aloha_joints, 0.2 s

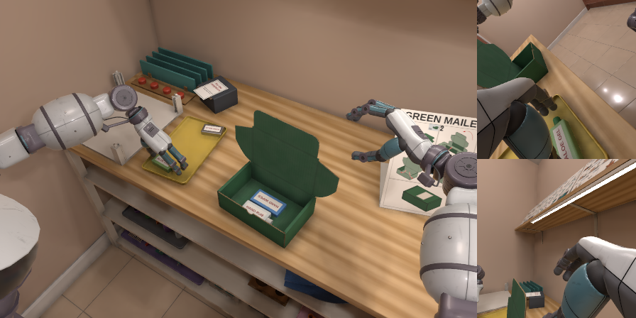R joints 90 42 -51 70 142 -55 -42, 877 -163 1122, -6 82 -57, 60 49 64, 74, tips 21 11 153, 30 105 155, 6 105 155. L joints 69 60 -43 87 101 -73 -81, 714 395 837, 18 0 -98, 1 100 0, 108, tips 21 6 153, 30 -122 155, 6 -122 155. Torso joints 439. Base. Camera 171 -375 1770, 53 44 -72, 61 -79 -4
[1.200, 1.043, -0.751, 1.525, 1.769, -1.276, -1.415, 0.91, 0.021, 0.006, 0.153, 0.030, -0.122, 0.155, 0.006, -0.122, 0.155, 1.578, 0.741, -0.889, 1.223, 2.472, -0.966, -0.737, 0.62, 0.021, 0.011, 0.153, 0.030, 0.105, 0.155, 0.006, 0.105, 0.155, 0.439, 0.000, 0.000, 0.000]

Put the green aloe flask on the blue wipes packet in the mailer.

[1.194, 1.034, -0.753, 1.527, 1.761, -1.267, -1.410, 0.90, 0.021, 0.006, 0.153, 0.030, -0.122, 0.155, 0.006, -0.122, 0.155, 1.578, 0.741, -0.889, 1.223, 2.472, -0.966, -0.737, 0.62, 0.021, 0.011, 0.153, 0.030, 0.106, 0.155, 0.006, 0.105, 0.155, 0.439, 0.000, 0.000, 0.000]
